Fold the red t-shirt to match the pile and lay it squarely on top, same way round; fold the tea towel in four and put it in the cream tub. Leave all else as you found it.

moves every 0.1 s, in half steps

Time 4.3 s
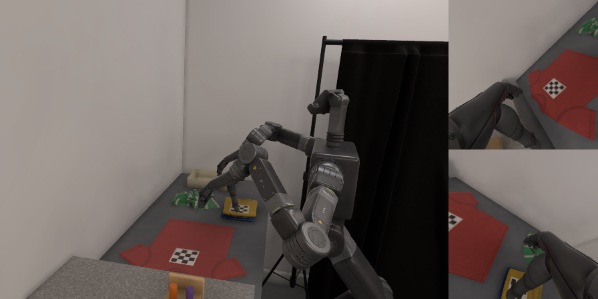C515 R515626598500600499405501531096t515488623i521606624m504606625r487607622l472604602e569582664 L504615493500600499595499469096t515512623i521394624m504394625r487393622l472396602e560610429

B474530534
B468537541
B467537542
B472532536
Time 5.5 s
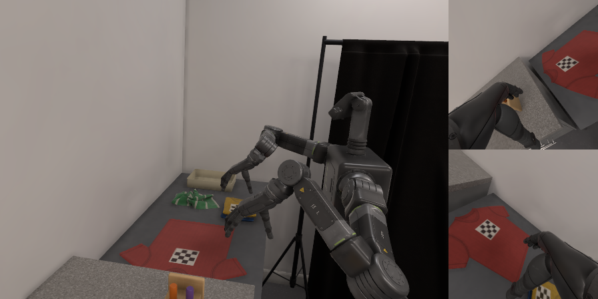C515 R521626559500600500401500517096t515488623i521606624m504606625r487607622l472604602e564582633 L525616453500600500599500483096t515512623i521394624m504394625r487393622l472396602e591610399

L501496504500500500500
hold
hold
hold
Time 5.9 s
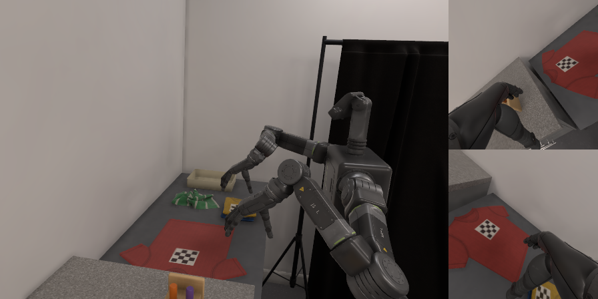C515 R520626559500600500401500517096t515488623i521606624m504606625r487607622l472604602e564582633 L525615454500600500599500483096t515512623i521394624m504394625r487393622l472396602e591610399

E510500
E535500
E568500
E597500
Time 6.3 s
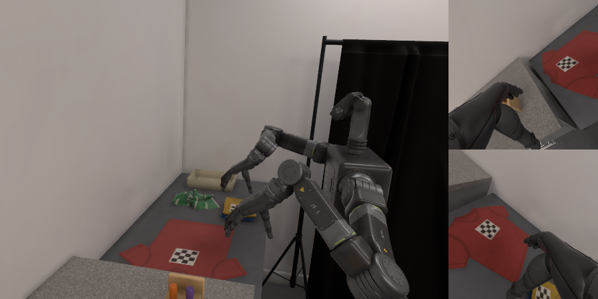C515 R521626559500600500401500517096t515488623i521606624m504606625r487607622l472604602e564582633 L525615453500600500599500483096t515512623i521394624m504394625r487393622l472396602e591610399

E609500
E602500
E574500
hold
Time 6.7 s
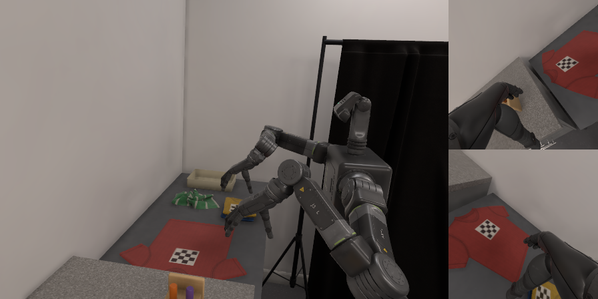C515 R521626559500600500401500517096t515488623i521606624m504606625r487607622l472604602e564582633 L525615453500600500599500483096t515512623i521394624m504394625r487393622l472396602e591610399

hold
hold
hold
hold
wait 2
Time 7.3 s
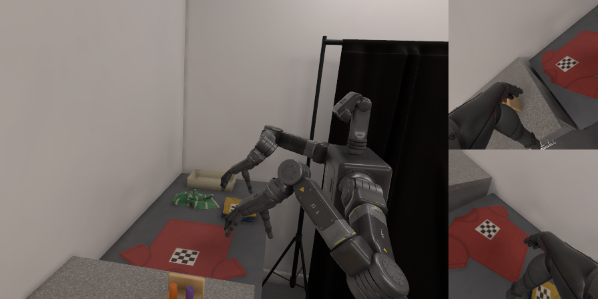C515 R521626559500600500401500517096t515488623i521606624m504606625r487607622l472604602e564582633 L525615453500600500599500483096t515512623i521394624m504394625r487393622l472396602e591610399

R492504512t500505501i500495501m500494500r500495500l500496502 L493500516t500495501i500505501m500506500r500506500l500504502
R481510520t500511501i500489501m500489500r500489500l500492504 L483504530t500489501i500511501m500511500r500511500l500508504
R476512525t500511501i500488501m500488500r500488500 L480506536t500489501i500512501m500512500r500512500l500508504e498428490
R479512526t500513500i500488500m500488500r500488500l500495502 L480508532t500487500i500512500m500512500r500512500e482468501
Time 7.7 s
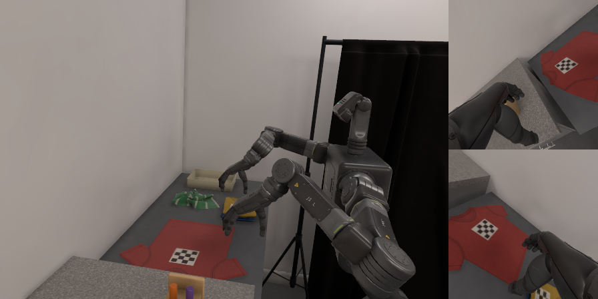C515 R517628563500600500401500517080t515499624i521594626m504595625r488595622l472597606e565583634 L522617458501600499599499483080t515501624i521406626m504405625r488405622l472403606e591600397

R480512524t500512500i500489500m500488500r500488500l501494503 L480506532t500488500i500511500m500512500r500512500l501506503e458514516
R476514523t500512500i500489500m500488500r500488500l501490503 L476508537t500488500i500511500m500512500r500512500l501510503e444540525
R467516529t500512500i500489500m500488500r500488500l500488502 L470512546t500488500i500511500m500512500r500512500l500514502
R461524540t500505500i500499500m500499500r500495500l500491501 L464518556t500495500i500501500m500501500r500505500l500509501
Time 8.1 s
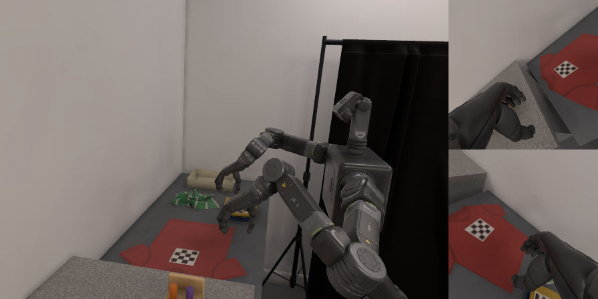C515 R511631567500600500401500517051t515514624i521580626m504580625r488580622l473584609e566585637 L516620466501600500599499483051t515486624i521420626m504420625r488420622l473417609e580606402

R460528544t501516498i500493499m500497499r500496500l500493500 L459520563t501484498i500507499m500503499r500504500l500506500
R459526542t500501500i500497500m500496500r500497500l500497500 L459520561t500499500i500503500m500503500r500502500l500501500
R460524538t500504500i500496500m500497500l500497500 L460522556t500496500i500504500m500503500l500503500
R462524536t501515497i500490499m500493499 L459524553t501486497i500510499m500507499
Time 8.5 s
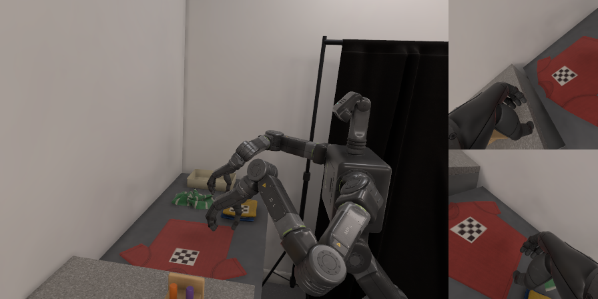C515 R501637576501600500401501517041t515520624i521576625m504577625r488577622l472580609e568589639 L507625478501600500599499483042t515480624i521424625m504422625r488423622l472420609e564616414

R462526536t500498500i500499500m500499500 L458526549t500502500i500501500m500502500r500501500
R462528534i500502500 L458524547i500498500
R464526533 L457526543m500498501
R465526531 L454528539
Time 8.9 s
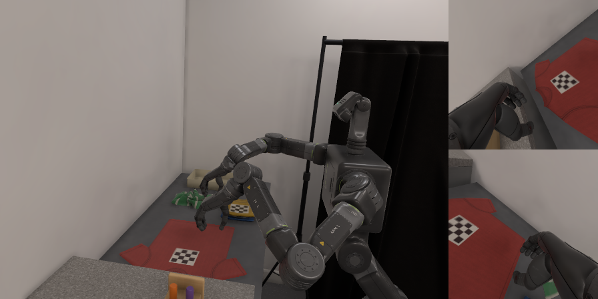C515 R493643582501600500401501517042t515518624i521576625m504576625r488576622l472579609e569592640 L497630487501600500599499483042t515482624i521424625m504424625r488423622l472421609e556620423

R467526529500500502500 L456528535
R466526525 L455530531
R468528522 L454530527
R468528522 L452532525
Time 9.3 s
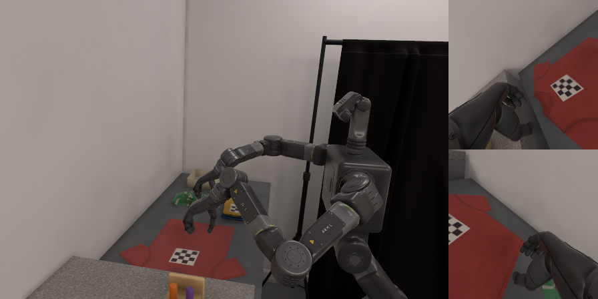C515 R485650587500600500401500516043t515518624i521576625m504576625r488576622l472579609e568595639 L487637493501600500599499483043t515482624i521424625m504424625r488423622l472421609e552624431

R468528522 L452532523
R468528522 L453534523
R470528522 L453536523
R472528522 L451540521
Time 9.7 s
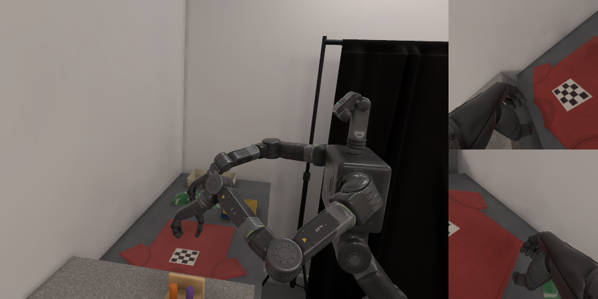C515 R479655591500600500401500517043t515518624i521576625m504576625r488576622l472579609e566598636 L477644497501600500599499483043t515482624i521424625m504424625r488423622l472421609e548626438

R471528520 L451542521
R471528520 L453542521
R471528518 L453542519
R473530517 L452544517
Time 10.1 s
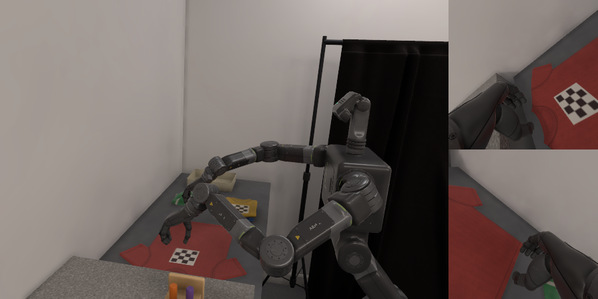C515 R472662596500600500401500517043t515518624i521576625m504576625r488576622l472579609e564602633 L465655502501600500599499483043t515482624i521424625m504424625r488423622l472421609e545628445

R475528517 L450546518
R474528515 L450548518
R474530513 L450550516
R476530511 L452550515
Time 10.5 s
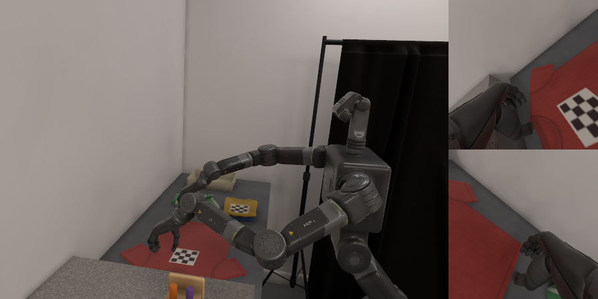C515 R466668598500600500401500516043t515518624i521576625m504576625r488576622l472579609e561605628 L456664505501600500599499483043t515482624i521424625m504424625r488423622l472421609e542629454

R479524510 L457544510
R483520509 L463538509
R489514506 L472528505
R493510503 L483518505
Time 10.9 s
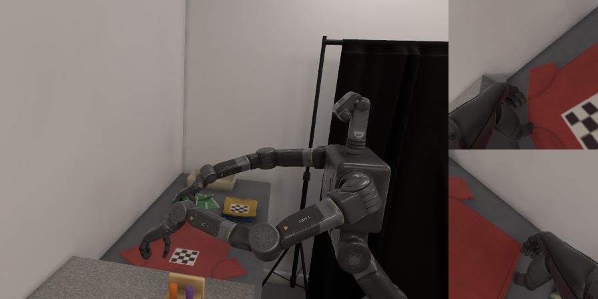C515 R462674600500600500401500517043t515518624i521576625m504576625r488576622l472579609e559608624 L447673507501600500599499483043t515482624i521424625m504424625r488423622l472421609e540628463

L492508501
R502500500
L502498498
hold
R502498500
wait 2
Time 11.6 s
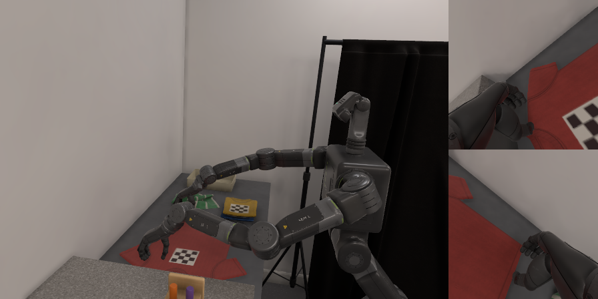C515 R461674600500600500401500517043t515518624i521576625m504576625r488576622l472579609e559609623 L446674507500600500599500483043t515482624i521424625m504424625r488423622l472421609e539628465

L504496499
L504494499
hold
hold
hold
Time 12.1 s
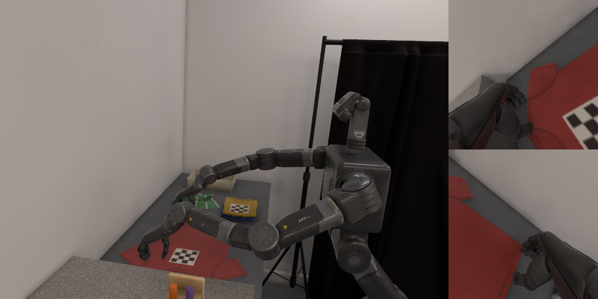C515 R461674600500600500401500517043t515518624i521576625m504576625r488576622l472579609e559609623 L446674507500600500599500483043t515482624i521424625m504424625r488423622l472421609e539628464

R502502500 L502502500
R500506500 L500506498
R498512500 L497512496
R496514501 L495516495
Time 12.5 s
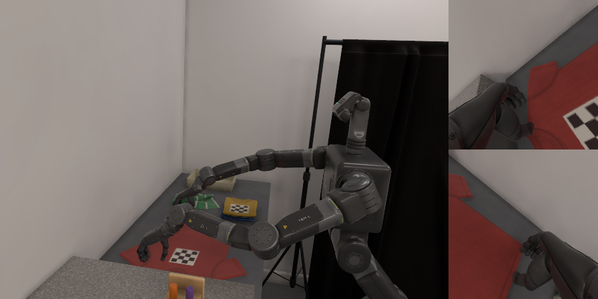C515 R461676601500600500401500517043t515518624i521576625m504576625r488576622l472579609e559610622 L445676506500600500599500483043t515482624i521424625m504424625r488423622l472421609e539628465

R496518501 L495518495
R498518498 L497518494
R500518500 L498518498
R500518500 L500518498
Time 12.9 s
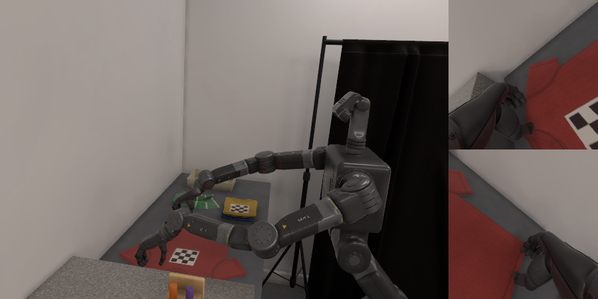C515 R460681601500600500401500517043t515518624i521576625m504576625r488576622l472579609e558612619 L444680506501600500599499483043t515482624i521424625m504424625r488423622l472421609e539629467

R500520500 L500518498
R502518500 L500518498
R502516500 L500516498
R502514500 L502514500
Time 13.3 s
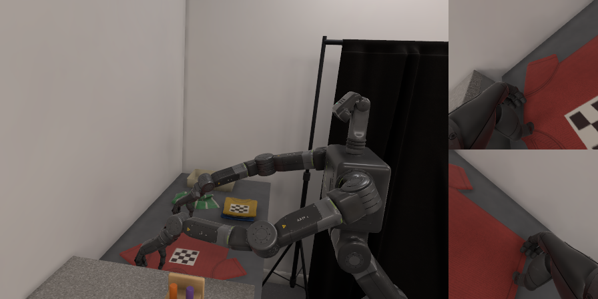C515 R459685601500600500401500517043t515518624i521576625m504576625r488576622l472579609e558614617 L444684505500600500599500483043t515482624i521424625m504424625r488423622l472421609e539629469

R502510500 L502510500
R502506500 L502506500
L502500500
hold
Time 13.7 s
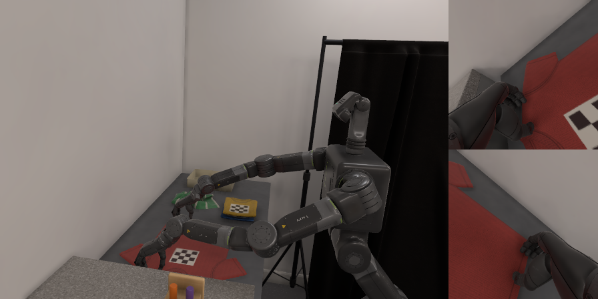C515 R459686601500600500401500517043t515518624i521576625m504576625r488576622l472579609e557615615 L444686505500600500599500483043t515482624i521424625m504424625r488423622l472421609e539630469

hold
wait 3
R506494501
hold
hold
